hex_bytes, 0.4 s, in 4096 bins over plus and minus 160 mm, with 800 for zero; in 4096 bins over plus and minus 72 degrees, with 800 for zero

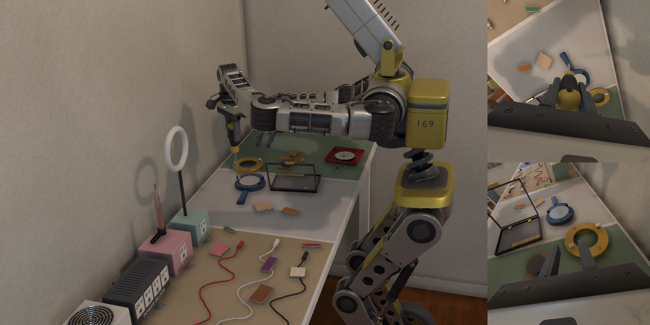R 9 872 2046, -36 50 -79, -91 0 41, 34. L -87 713 1752, 0 100 0, -53 0 85, 32. Base. Camera 949, -3 42 91, 100 8 0

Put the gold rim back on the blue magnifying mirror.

72D7FFA1C7F2801805B11800800800800800800FFF800800800
